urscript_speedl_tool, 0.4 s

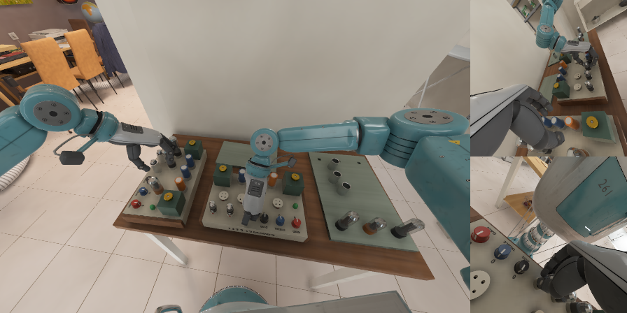R 46 462 208, -8 99 6, -26 4 -96, 7, tips 18 35 123, 21 53 123, 4 62 124. L -216 337 293, -1 100 0, -85 0 -53, 45, tips 15 -17 124, 21 -77 125, 4 -77 125. Base. Head -6 47. Camera 551, 0 73 69, 100 0 0

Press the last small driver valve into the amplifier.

speedl(in_tool([-0.001, 0.000, 0.000, 0.00, 0.00, 0.00]), a=5) # right
rq_move(171) # right
set_thumb([-0.006, -0.034, 0.002]) # right
set_index([0.000, 0.039, 0.004]) # right
set_middle([0.000, 0.020, 0.000]) # right
speedl(in_tool([0.000, 0.000, 0.000, 0.00, 0.00, 0.00]), a=5) # left
rq_move(136) # left
set_thumb([0.000, 0.000, 0.000]) # left
set_index([0.000, 0.000, 0.000]) # left
set_middle([0.000, 0.000, 0.000]) # left
set_base([0.000, 0.000, 0.000])
set_head([0.00, 0.00])
